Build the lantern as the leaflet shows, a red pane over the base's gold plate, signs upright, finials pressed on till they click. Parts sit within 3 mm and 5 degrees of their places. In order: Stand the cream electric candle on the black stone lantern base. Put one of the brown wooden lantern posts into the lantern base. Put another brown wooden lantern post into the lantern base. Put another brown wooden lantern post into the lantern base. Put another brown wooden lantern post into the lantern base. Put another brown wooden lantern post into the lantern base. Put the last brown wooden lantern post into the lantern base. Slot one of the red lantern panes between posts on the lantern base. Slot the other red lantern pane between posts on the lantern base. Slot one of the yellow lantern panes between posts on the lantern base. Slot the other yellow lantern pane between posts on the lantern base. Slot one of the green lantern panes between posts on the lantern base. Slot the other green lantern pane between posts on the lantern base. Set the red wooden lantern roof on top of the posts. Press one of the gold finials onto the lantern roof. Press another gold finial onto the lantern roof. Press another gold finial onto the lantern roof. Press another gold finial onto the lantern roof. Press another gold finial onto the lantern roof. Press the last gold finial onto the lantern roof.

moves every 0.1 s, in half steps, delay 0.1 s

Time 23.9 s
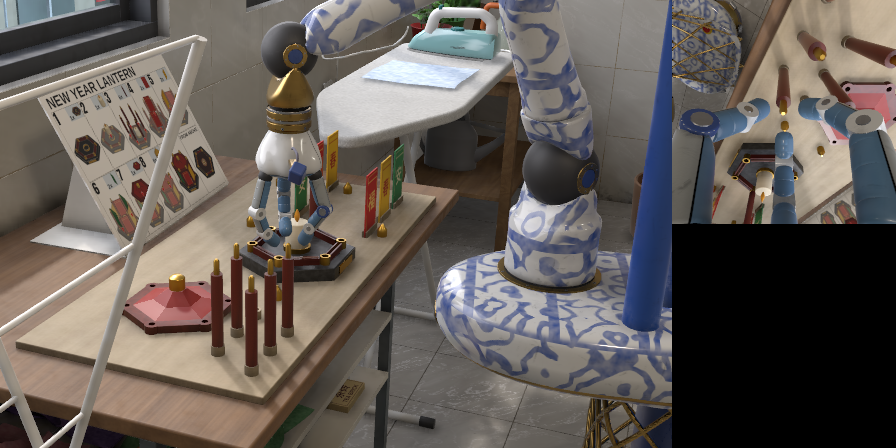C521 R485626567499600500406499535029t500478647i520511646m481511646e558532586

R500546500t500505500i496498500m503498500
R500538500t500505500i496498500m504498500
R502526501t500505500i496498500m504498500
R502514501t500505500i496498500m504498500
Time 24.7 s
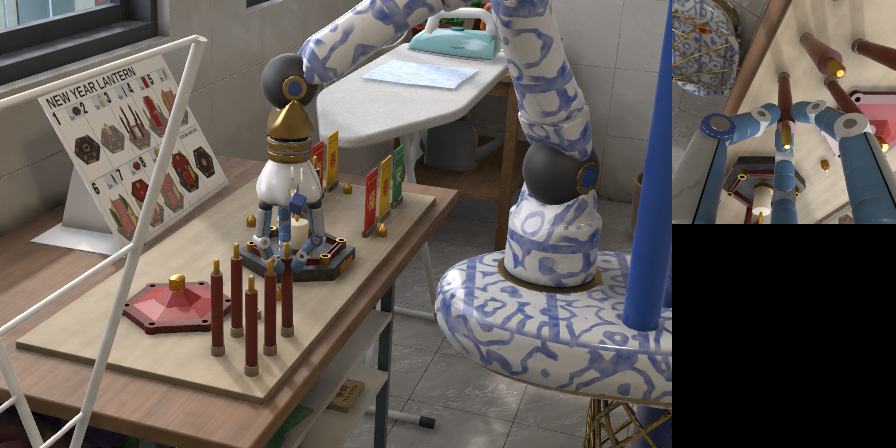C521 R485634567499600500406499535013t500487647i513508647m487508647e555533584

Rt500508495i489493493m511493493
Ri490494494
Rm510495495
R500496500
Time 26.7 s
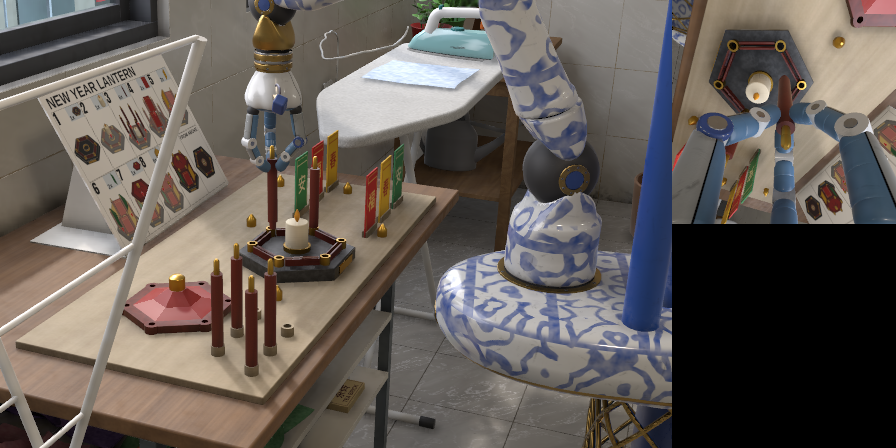C521 R476618631500600500406500535011t500488646i512507646m487507646e549533603

R495516602
R495520588
R498520562
R499518535
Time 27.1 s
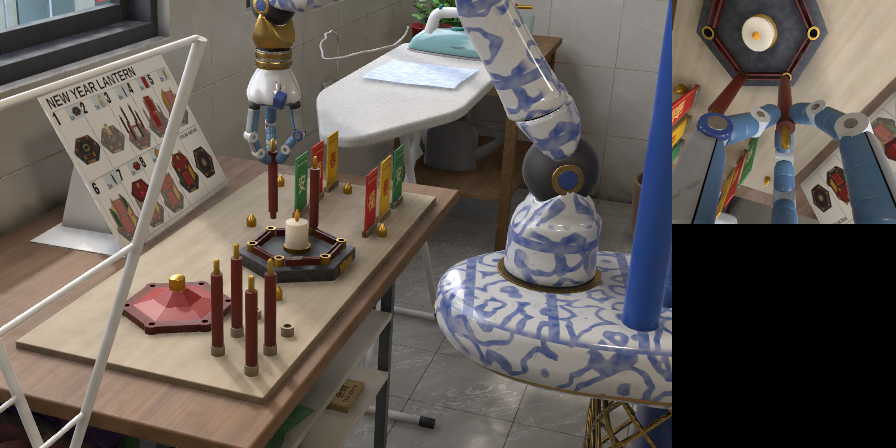C521 R475622649500600500406500535011t500488646i512507646m487507646e544536608

R498508514
hold
R502500501
hold
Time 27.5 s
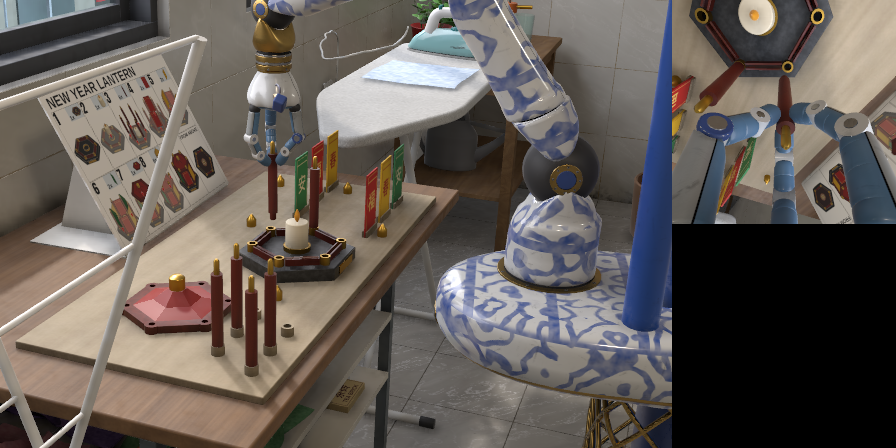C521 R475623652500600501406500535011t500488646i512507646m487507646e542538610

R501500498
R497500495
R496502491
R497502489
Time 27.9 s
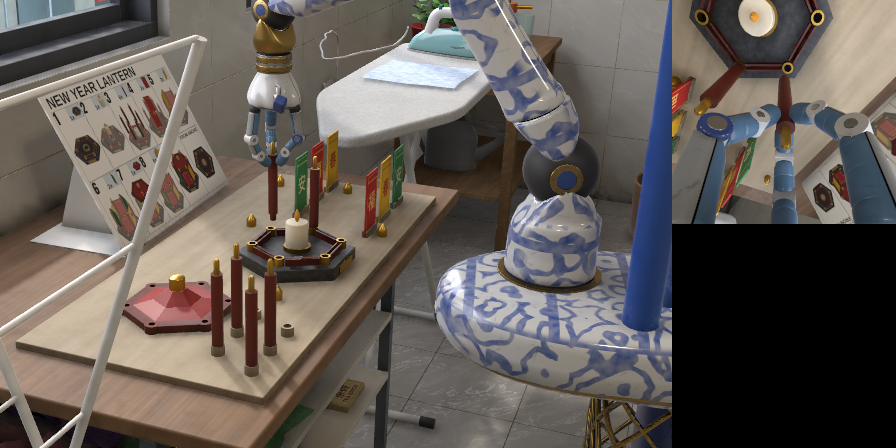C521 R475624651500600501406500535011t500488646i512507646m487507646e542538610

R499502489
R497502489
R497502489
R498506493e494502490
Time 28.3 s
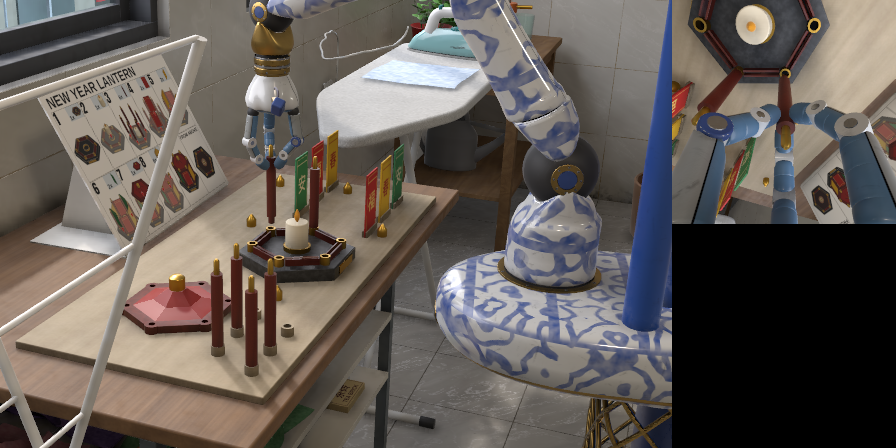C521 R474624648500600501406500535011t500488646i512507646m487507646e542538609

R501510498
R500512500
R500510500
R500510500
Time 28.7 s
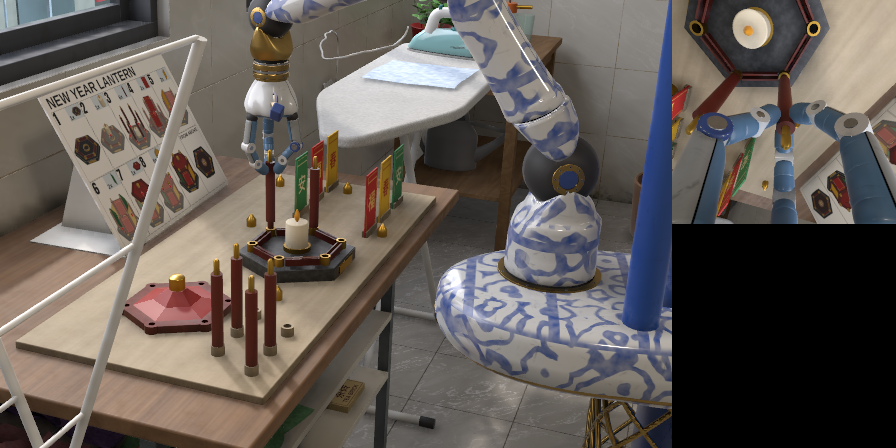C521 R474626648500600501406500535011t500488646i512507646m487507646e541538608

R500512500
R500512500
R500510500
R500508500
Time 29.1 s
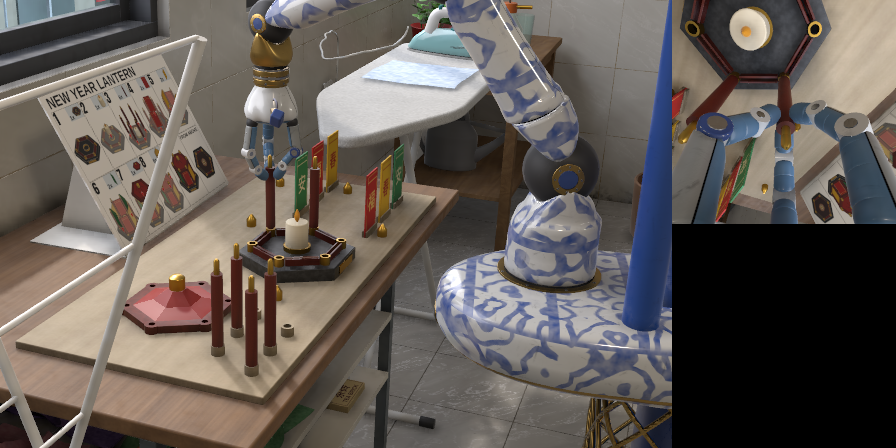C521 R474629648500600501406500535011t500488646i512507646m487507646e540539608

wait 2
R500500500t500505498i493497497m507496497
Rt500502499i498499499m502499499
Rt500499500i501500500m499500500
Rt500499500i501500500m499501500
R500500500t500498500i501501500m498501500
Rt500498500i502501500m498501500
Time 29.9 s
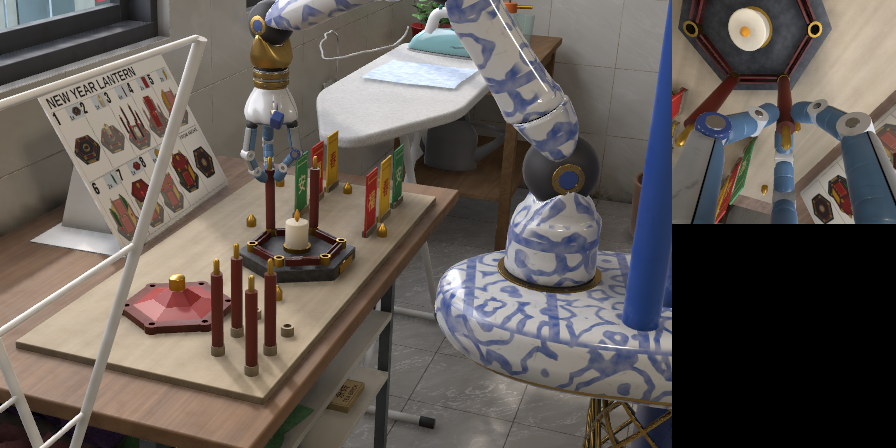C521 R474629648500600501406500535015t500486646i514508646m486508646e540539608

Rt500492500i505503500m495503500
R502496501i505503500
R502476501t500494500
R501452496
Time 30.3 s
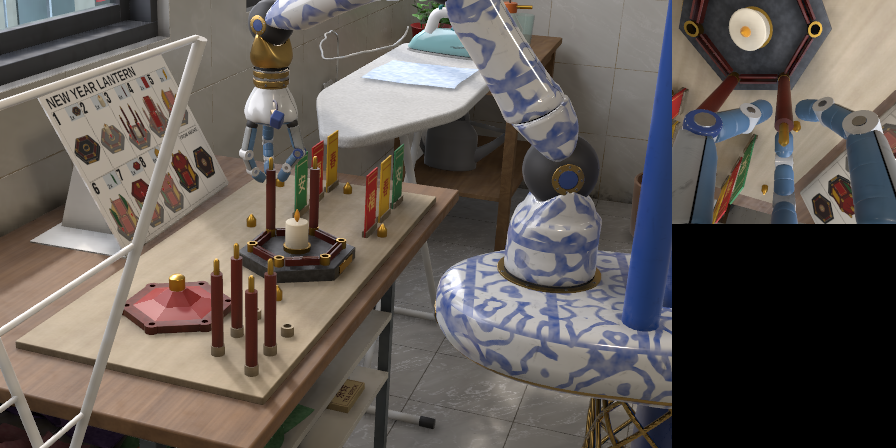C521 R474627648500600501406500535028t500478646i519511646m481511646e541538608

R498426483
R497416466
R494432438
R492458413
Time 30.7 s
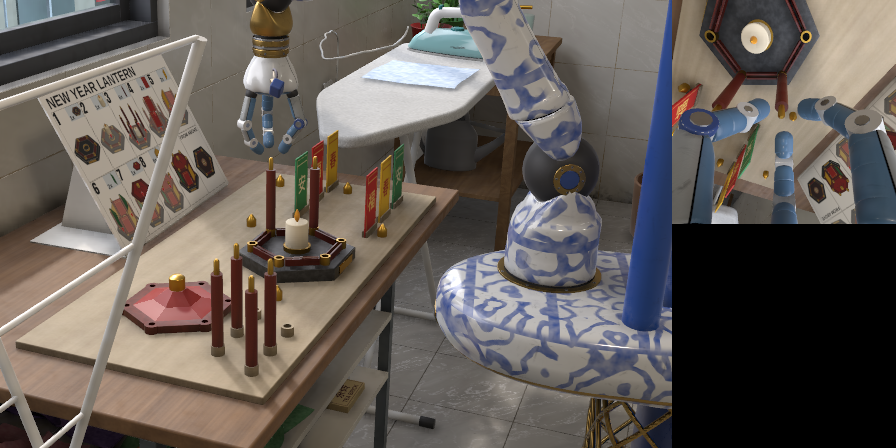C521 R474612641499600501406499535029t500477646i519511646m481511646e546535605

R490484398
R491502394
R491512394
R490516390
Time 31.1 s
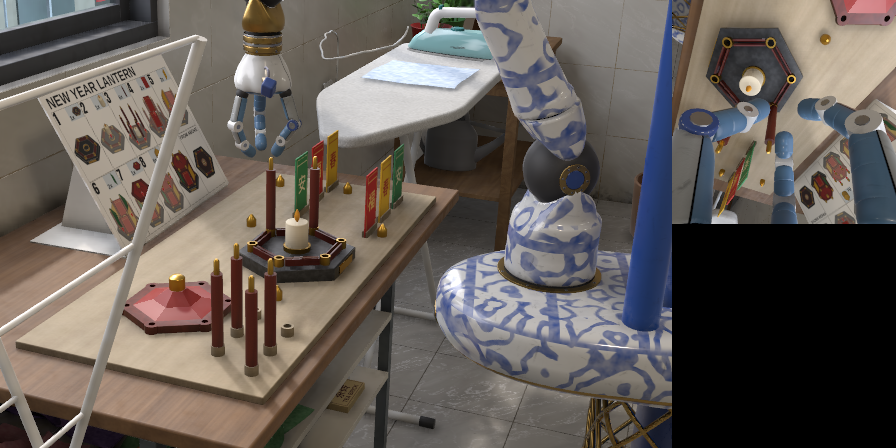C521 R472611619500600501406499535029t500477646i519511646m481511646e550533599

R490516392
R490516392
R491516394
R490518392
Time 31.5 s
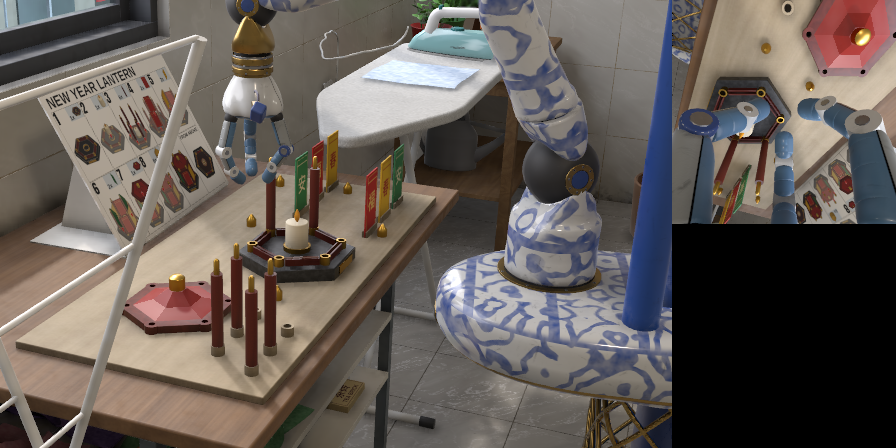C521 R470614599500600501406499535029t500477646i519511646m481511646e550534594

R490518392e487514457
R489520394
R491522400
R492524415498502499500
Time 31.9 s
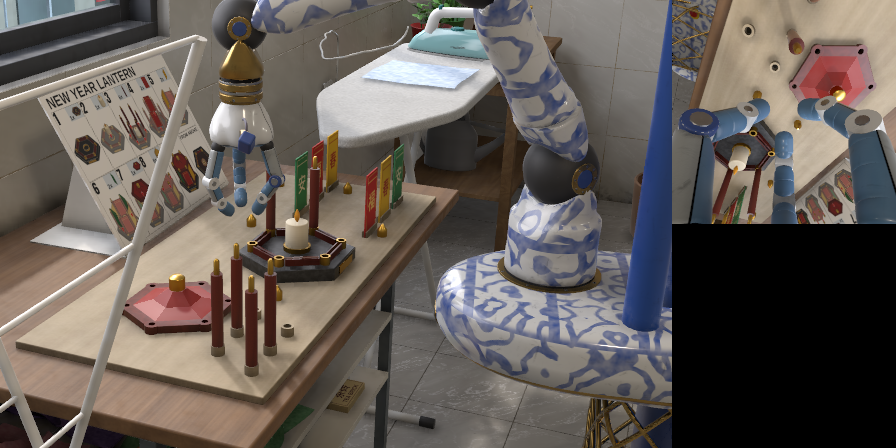C521 R467619574500600501406499535029t500477646i519511646m481511646e546537584

R495522441
R497518466
R499508487
hold
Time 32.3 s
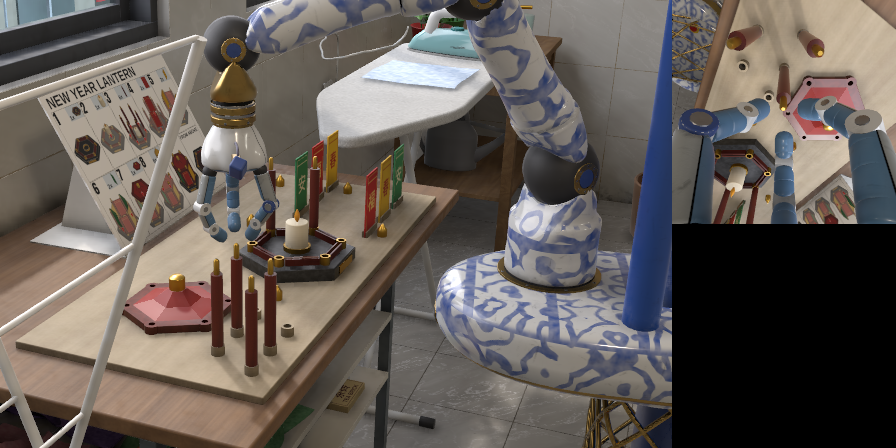C521 R467623565500600501407500536029t500477646i519511646m481511646e544539581

hold
hold
R501514502
R501530502t500502500i498499500m502499500
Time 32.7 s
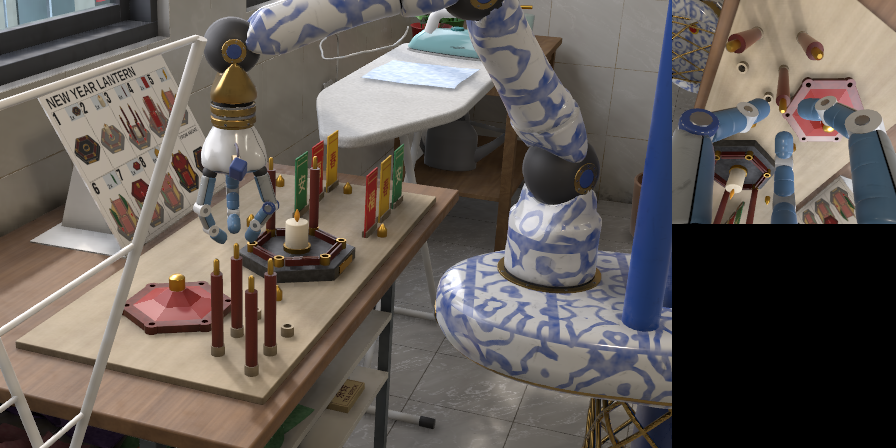C521 R467624565500600500406500535029t500477646i519511646m481511646e544540580

R500544500t500504500i496498500m503498500
R500546500t500504500m503498500
R502538501t500504500i496498500m504498500
R501526502t500504500i496498500m504498500
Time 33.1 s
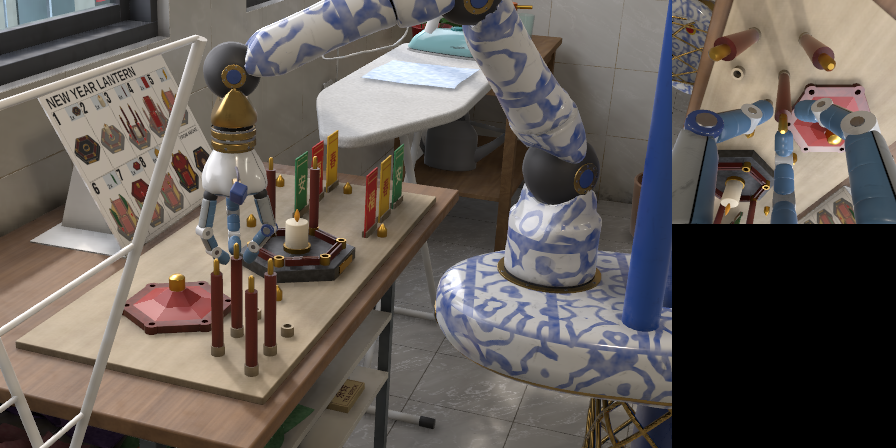C521 R467632565500600500406500535022t500481646i516509646m483510646e543541580

R500514500t500504500i496498500m504498500
R500504500t500504500i496498500m504498500
Rt500504500i496497500m504498500
Rt500501500i498498499m502499499
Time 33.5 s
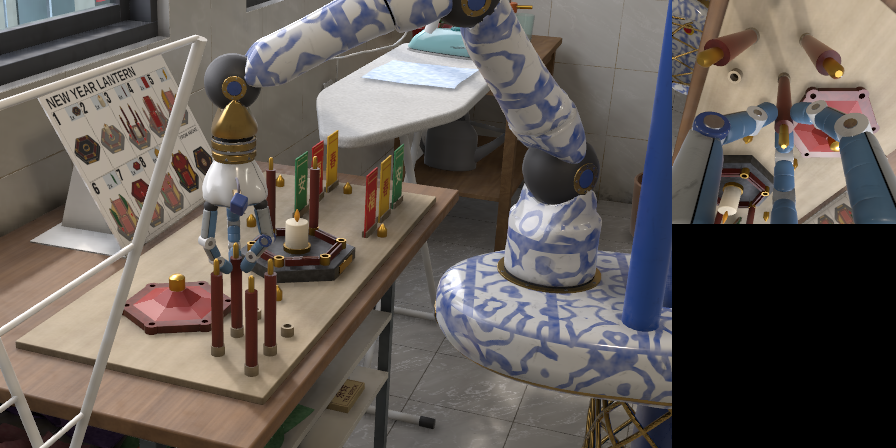C521 R467635565500600500406500535014t500485647i513508647m487508647e542542579

Rt500504497i494496496m506496496
Rt500507496i490494494m510494494
Rt500508496i489494494m510494494
hold
R500496500
R500478500
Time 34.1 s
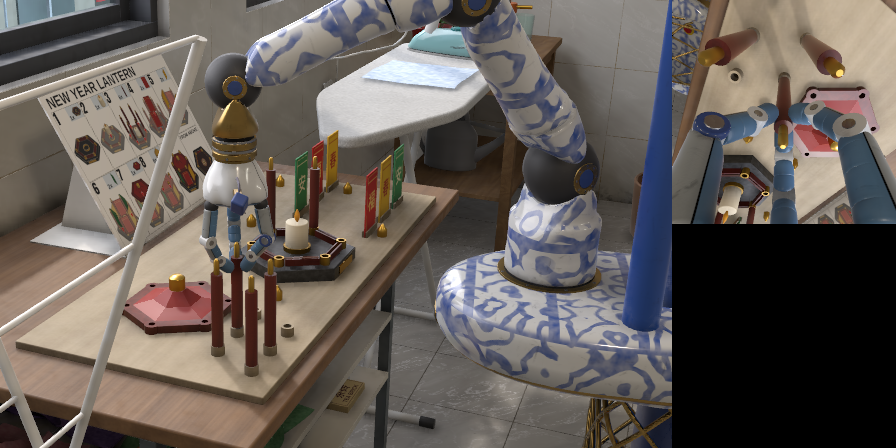C521 R467635565500600500406500535012t500486646i512506646m488507646e542541579

R501456504
R510448523
R523454545
R537464572
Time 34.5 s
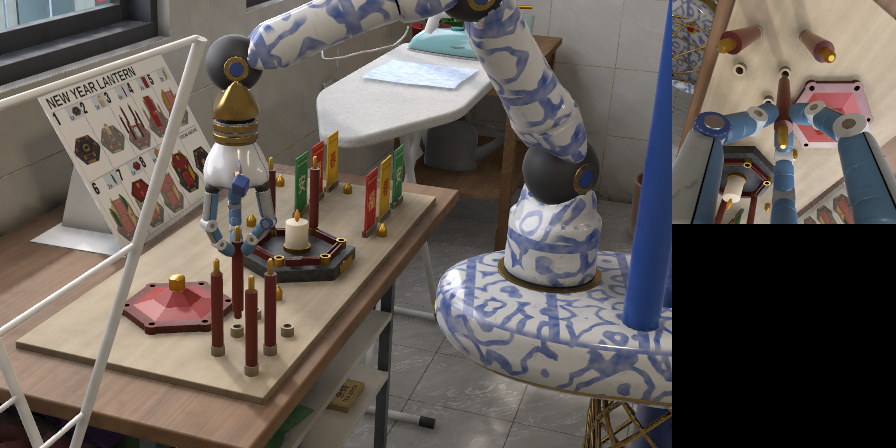C521 R468626568500600500406500535012t500486646i512506646m488507646e546538583

R545476589
R546484597
R548488600
R548492600502498499500
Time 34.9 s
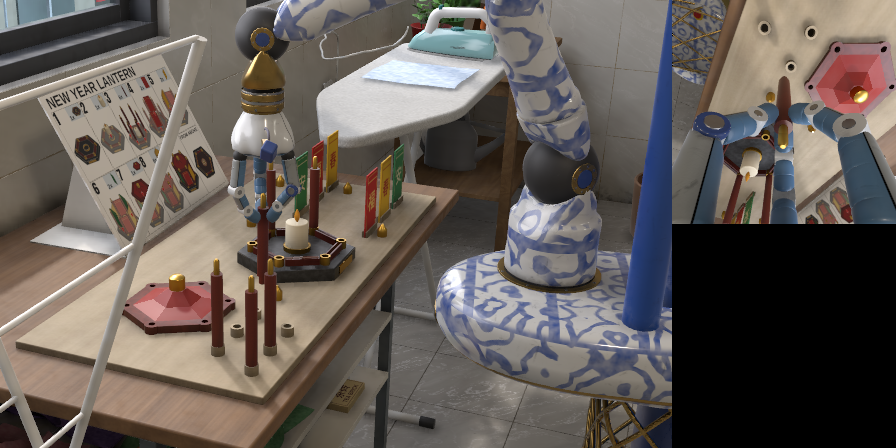C521 R477621587499600500407500535012t500486646i512506646m488507646e556531592

R549496602
R548498600
R549498602
R550498600
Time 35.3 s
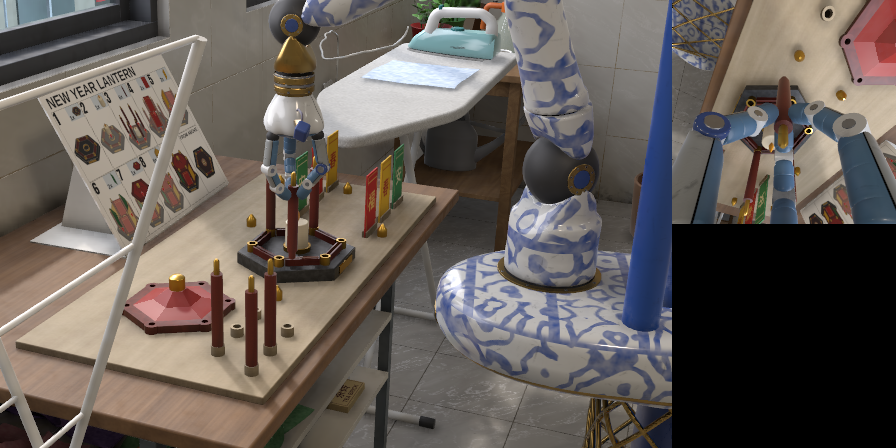C521 R487621608500600500406500535012t500486646i512506646m488507646e564528600

R548502600
R544506592
R538508583
R528512559
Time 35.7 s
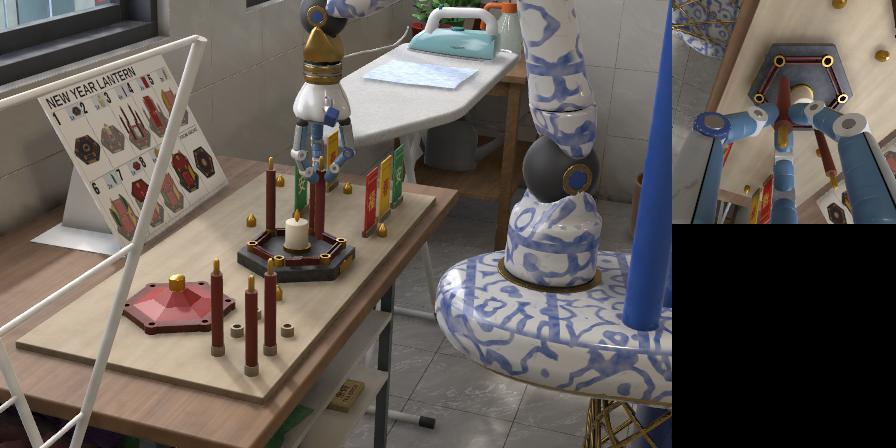C521 R497621628500600500406500535012t500486646i512506646m488507646e569527604

R516512533
R505508512
hold
hold
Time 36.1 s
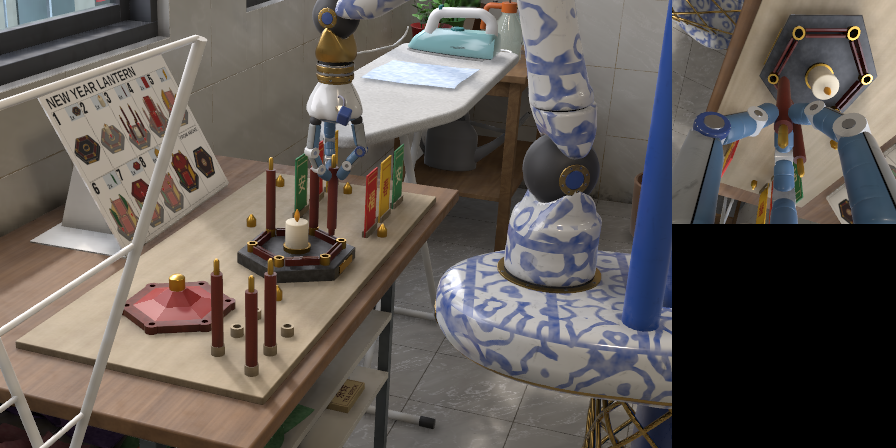C521 R500623635500600501406500535012t500486646i512506646m488507646e569527605

hold
R502500501
R506500502
R510502503
R510502503
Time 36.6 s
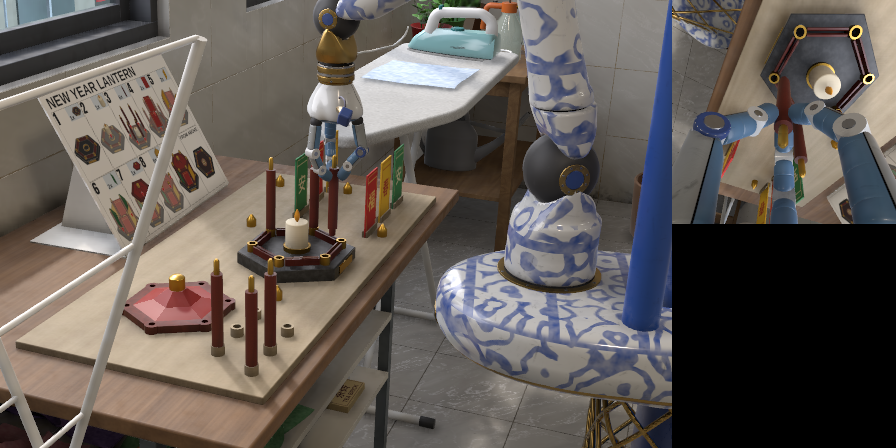C521 R501623635500600501406500535012t500486646i512506646m488507646e570527605

R509502505
R509500505
R512500503
R512502503
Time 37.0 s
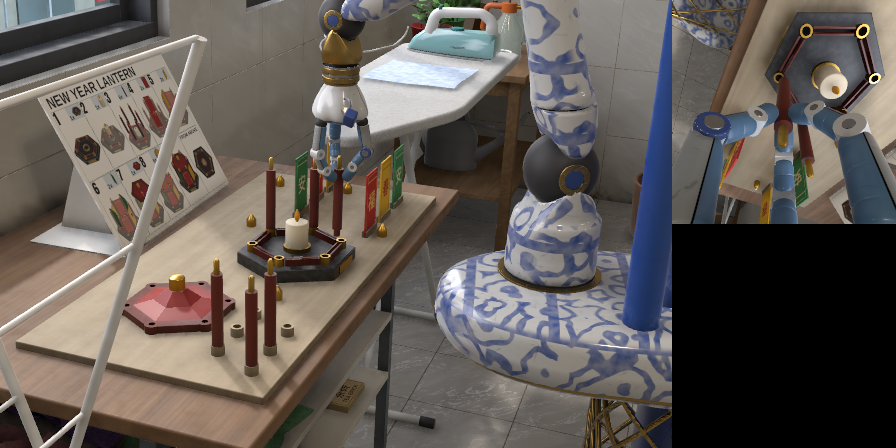C521 R503624636500600501406500535012t500486646i512506646m488507646e571526605

R507504504
R503508503i490495494m508495495
R500510500
R500512500
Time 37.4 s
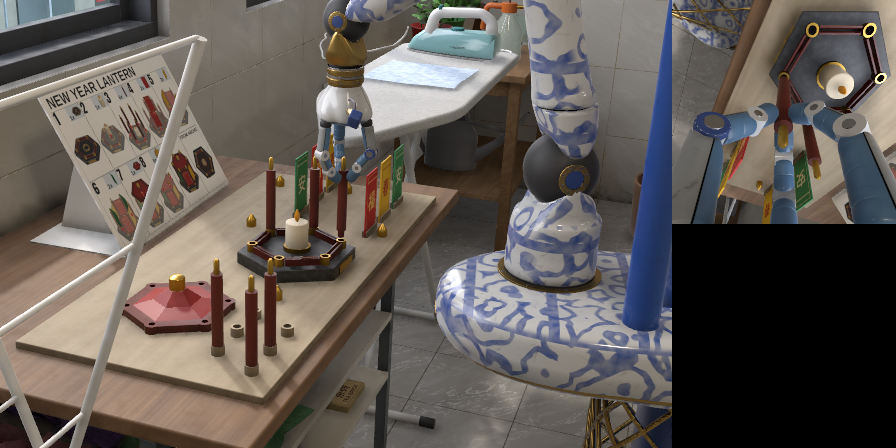C521 R505625636500600501406500535012t500486646i511506646m488507646e571526606

R500512500
R500512500
R500500500
Ri492496496
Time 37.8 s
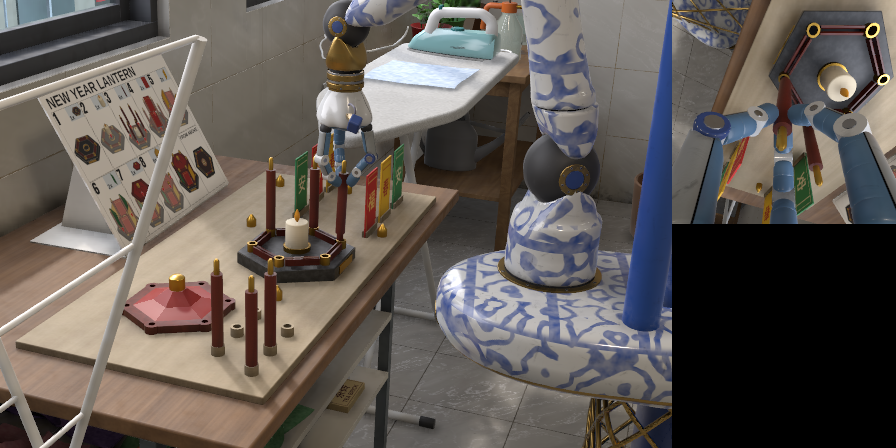C521 R504627636500600501406500535011t500486646i510506645m487506645e570526605

hold
hold
hold
hold
R500492500
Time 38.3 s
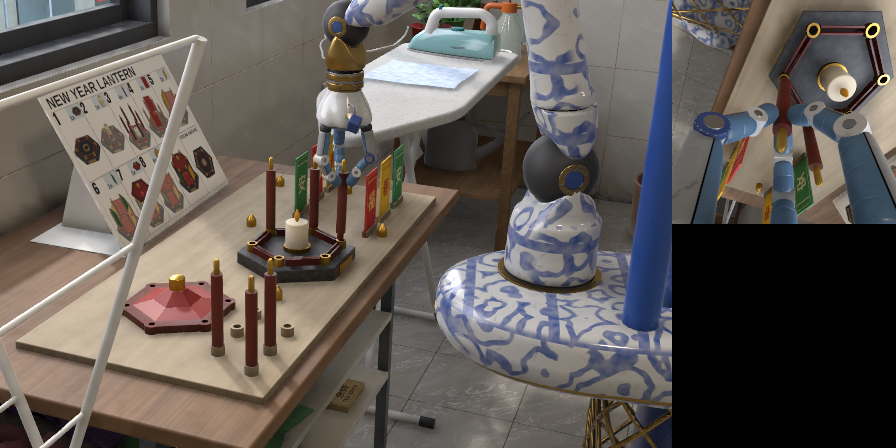C521 R504626636500600501406500535012t500486646i511506645m487507645e571526606

R498484499
R492486498
R485492494
R481496493
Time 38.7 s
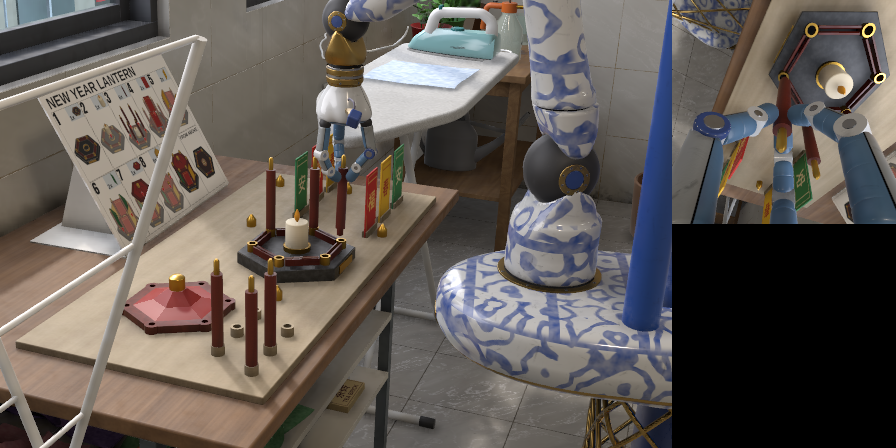C521 R503624636500600501406500535012t500486646i511506645m487507645e571526605

R484496491
R489496495499500502500t500508496i493496497m510495496
R493498496
hold
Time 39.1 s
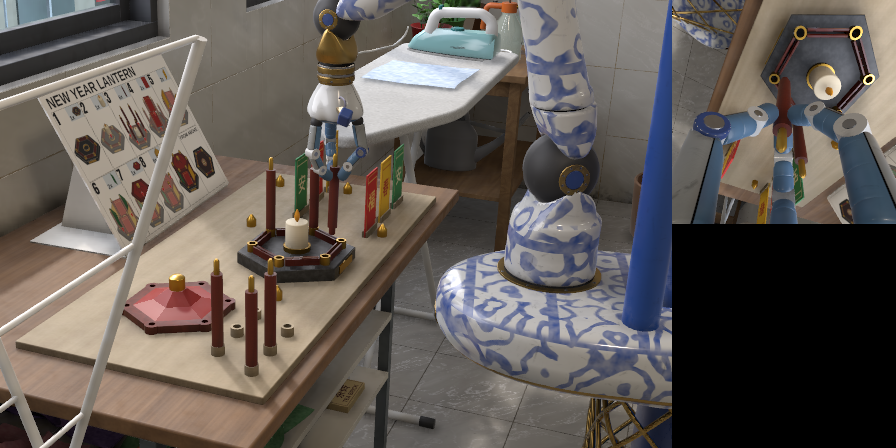C521 R500623635500600501406500535012t500486646i511506645m487507646e569527605

hold
hold
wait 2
R501500502
R505502503
